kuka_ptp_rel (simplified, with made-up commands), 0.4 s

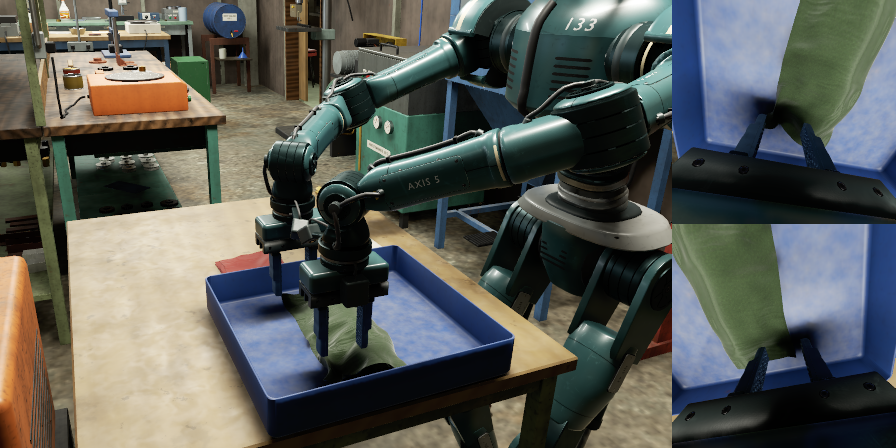R joints 67 13 -79 63 68 -85 -38, 542 -68 54, -1 -1 -100, 100 -5 -1, 46. L joints 84 19 -110 66 93 -68 -46, 550 120 55, 1 1 -100, -100 8 -1, 48. Torso joints 440. Base. Camera 891 757 518, -43 -83 -37, -89 45 2

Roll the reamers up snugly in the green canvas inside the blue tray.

R: PTP_REL {A1 -0.96, A2 4.43, A3 0.01, A4 8.65, A5 0.05, A6 -0.98, A7 3.93}
L: PTP_REL {A1 1.46, A2 4.25, A3 -0.99, A4 9.44, A5 -2.12, A6 0.67, A7 5.37}
SET_torso({t1 1.0})
